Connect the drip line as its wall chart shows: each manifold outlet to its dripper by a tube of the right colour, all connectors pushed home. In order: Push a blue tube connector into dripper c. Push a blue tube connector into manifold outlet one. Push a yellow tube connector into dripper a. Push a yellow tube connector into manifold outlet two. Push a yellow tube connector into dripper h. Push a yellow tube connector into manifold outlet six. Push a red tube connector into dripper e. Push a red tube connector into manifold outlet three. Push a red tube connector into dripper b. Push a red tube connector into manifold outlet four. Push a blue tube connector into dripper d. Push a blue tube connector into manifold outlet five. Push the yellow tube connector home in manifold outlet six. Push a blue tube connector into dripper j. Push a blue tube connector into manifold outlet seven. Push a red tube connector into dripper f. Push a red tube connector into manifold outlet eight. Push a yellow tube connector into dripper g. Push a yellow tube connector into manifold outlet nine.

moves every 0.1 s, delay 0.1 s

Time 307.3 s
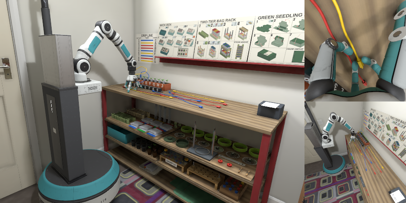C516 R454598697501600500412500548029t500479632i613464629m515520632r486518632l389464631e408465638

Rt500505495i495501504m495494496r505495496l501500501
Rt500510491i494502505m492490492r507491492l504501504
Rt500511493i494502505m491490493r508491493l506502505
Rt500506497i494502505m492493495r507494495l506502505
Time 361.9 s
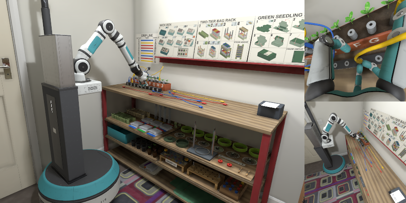C516 R489581718542559569480580444050t500469632i613463629m510530631r489534632l387464629e414465631

Rm503499502r495494500
Rm504499502r496496500
Rm504499502
Rm504499501
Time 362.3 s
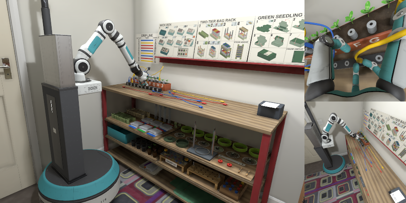C516 R489581718542559569480580444047t500468632i613463629m514529633r482526633l387464629e414465631

Rm501500501
R501500499m502500500
R501499499501500500500m502499500
R502496499502501501500m503498500
R502492499504503502500
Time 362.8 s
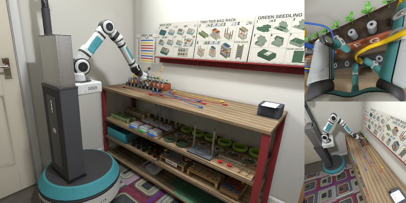C516 R489581718542559569479580444048t500468632i613463629m518527633r481526633l387464629e414465631

R502489499506504503500m500499499
R503488500506504504500t500501500m499499499r501498500
R503492499504502503500t500504500m497496499r503496500
R502496499502501501500t500508500m497496500r503496500
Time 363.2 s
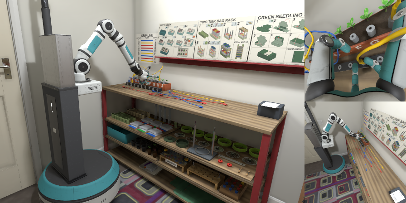C516 R490576719543555571473583452046t500469632i613463629m518525633r482525633l387464629e413464630

Rt500508500m497496500r503496500
Rm497496500r503496500
R500501498m497496500r503496500
Rt500503499i499501501m499498499r502498499l501500501
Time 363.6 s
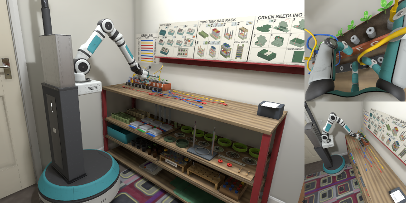C516 R490576719543555572472584453032t500478633i613463629m515520632r486520633l387464629e413464630

R500503498t500501500i501500500m500499500r501499500l500499500
R500505497t500504500m498497500r502497500
R500506497r503496501
R500506497t500504500m497496500r503496500
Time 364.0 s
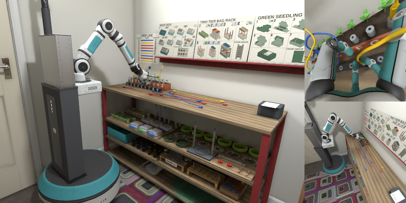C516 R489577718543555572472584453026t500481632i613463629m513518632r488517633l387463629e414465630

R500507497t500504500m497496500r503496500l500501500
R500508497m497496500r503496499
R500508498t500503498i500500499m498498499r503497498l501501501
R499509498t500508494i497501502m494496496r506495495l504501504
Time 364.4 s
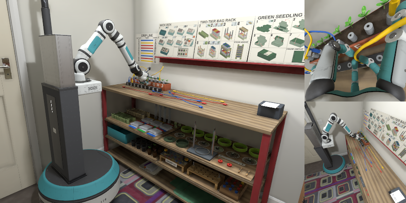C516 R489580718543555572472584453014t500485632i612464630m511510631r490510632l388464629e415466631

R499510498t500510493i494502505m493496495r507495494l506502505
R499510498t500506496i494502505m494499498r506498497l506502505
R500510498t500501501i494502505m495503501r504502501l506502505
R500511498t500497504i496501503m497506504r502506504l506502505
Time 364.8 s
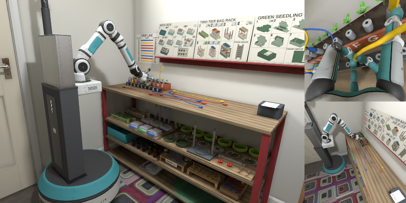C516 R489582717543554572472584453003t500492627i602467638m511504627r491503626l394465634e416467632

R500512498i499500500l506502504
R499512498t500498502i502499498r502507505l506502504
Ri505498496m497507505r502507505l502501501
R500508498t500497502i514495488m501507507r498509507l488496490
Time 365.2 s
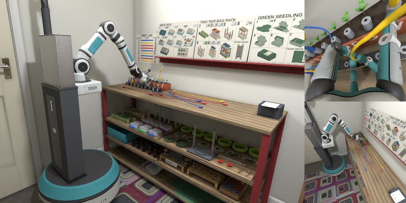C516 R489583717543554572473584453005t500489631i598468641m510503627r491502626l401468640e417467632

Rt500497502i514496489m501509508r498511509l488496491
Ri510497492m501511508r498513509l490497492
Rm500512508r499515509l495498496
Ri504499497m497510504r499517510
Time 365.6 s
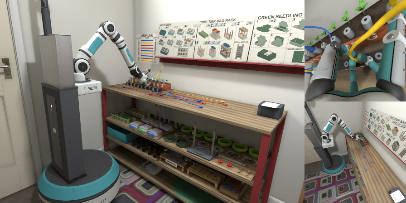C516 R489584717543555572472584453012t500486633i610464632m513507633r488504630l389464631e417468632

Rr502512505
R500501498m496511504r503512505
R500501498m495511503r505512504
Rm493510501r507511502
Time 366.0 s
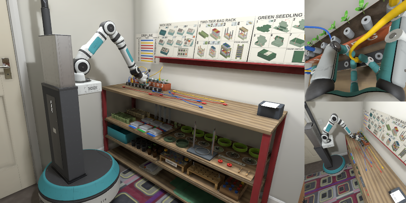C516 R489583717543555572472584453017t500486633i612464630m512512635r487513635l387463629e416467632

Rm492508500r508508501
Rm491507499r509507500
Rt500497500m492508499r507508499
R500504498t500493500m494511498r505511498
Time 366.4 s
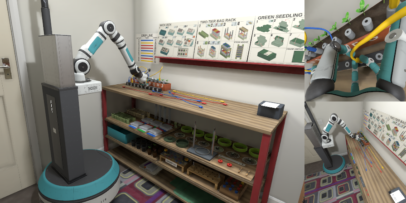C516 R489582718543555572472584453019t500485633i612464630m512514635r488516636l387463629e416467632

R500502498t500491500m497514497r503514497
R499501497t500490500m500517497r501516497
R499501496t500489500m502519497r498516497
Rm504518498r498513497
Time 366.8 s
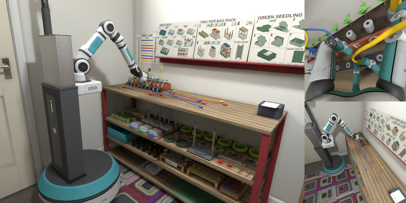C516 R489581718543555572473584453041t500473633i612464630m513522630r486530633l387463629e416466631

R499503496r499508498
R499503497m504515503r497497500
Rm505510504r498492501
R501500499m503505505r498490502
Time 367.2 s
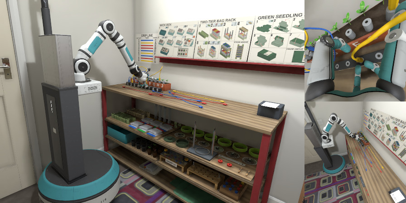C516 R489581717543555571472583452054t500469633i612464630m515534629r483533632l387463629e415466631

Rm503502505r498493501
Rm503501505
R502501500m503499505
Rm504498505r500499500
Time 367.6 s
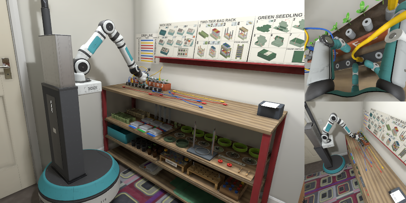C516 R488581717543555571472583452051t500469633i612464630m515534631r481526633l387463629e415466631

Rm504497504
Rm505497503
Rm506497503
Rm505498502
Rm505497502
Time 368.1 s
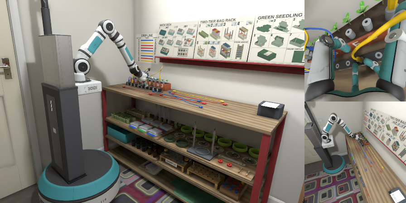C516 R488581717543556571471583452048t500469633i612464630m517528634r481525633l387463629e415466631

Rt500501500m503496500r502498500
R503499501t500500501m502498500r501499500
R503498501t500504498i499500500m500495498r503497498l502501502
R503497501t500508495i497501503m497491496r504494496l505502505
R502497501t500510494i494502505m495490495r506492495l506502505
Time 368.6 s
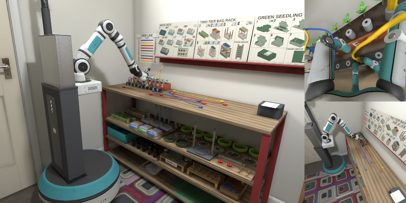C516 R489580717543555571472583452039t500473631i609465633m517523632r484522631l389464631e415466631

R501496499t500509496i494502505m494492495r505493497l506502505
R500496498t500495504i505498495m503503502r497504503l496499496
R499496496t500492505i507498494
R498496494
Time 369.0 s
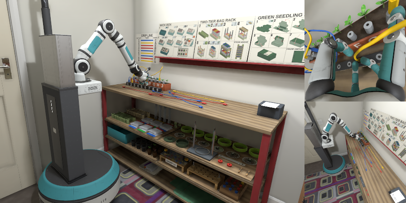C516 R489579717543555572472584453036t500474631i610464632m515521631r485521631l389464631e414465630

R496495490i503499497l498499498
R492494486r499501501
R487492481
R483490475i503499497
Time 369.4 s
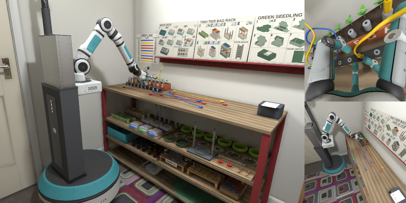C516 R485576712543555572472584453042t500471632i610464632m517523632r483523632l387463629e411461626

R478487470
R474485467
R472485465500499499500
R473486467498498498500i502499498
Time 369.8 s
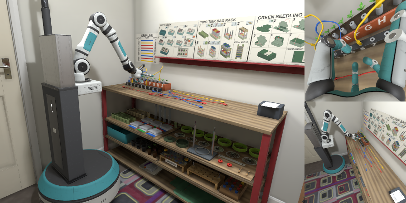C516 R473570698543554572473584453042t500471632i612464630m517523632r483523633l387463629e400453616

R477487473496494495500
R482488481493490491500i501500499
R487491488491486487500
R489492494490483484500t500501500m499500500r501499500
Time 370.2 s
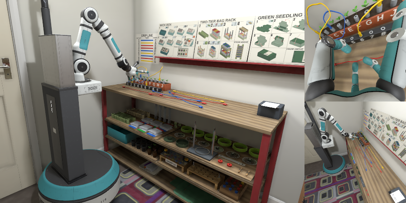C516 R464565690541556572491581442042t500471632i613464629m517523632r483523633l387463629e389449608

R490494498489481483500
R489494499489481483500
R488494500490481483500
R487495501491481484500
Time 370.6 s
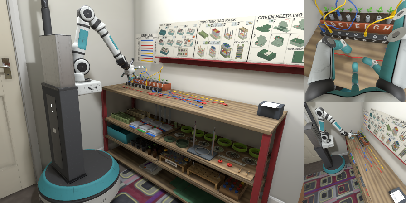C516 R459562690535558573524570432040t500472632i613464629m516523632r484523633l387463629e386448605

R486496502491481484500
R486497502491480484500
R486497502491480483500
R486497503492480484500
